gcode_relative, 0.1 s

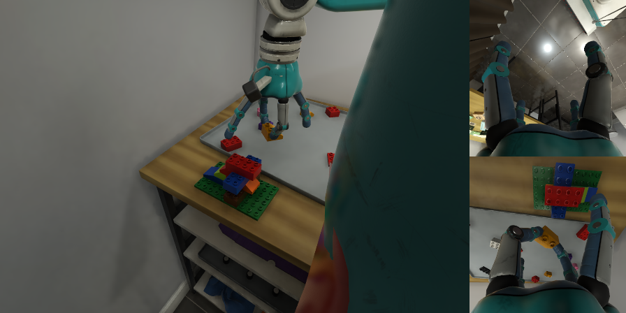R 256 -413 142, 0 0 -100, 73 -68 0, 25, tips 0 -18 122, 79 0 121, 0 20 122, -75 0 122. L 99 518 185, 0 0 -100, 0 -100 0, 126, tips 0 73 123, 73 0 123, 0 -73 123, -73 0 123. Base. Head -58 40. Camera 120 -72 375, 41 -65 -64, -85 -53 0

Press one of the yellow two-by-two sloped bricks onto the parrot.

T1 G91 G1 X5.1 Y5.2 Z-1.5 A0.3 B0.2 C8.1 S10.4
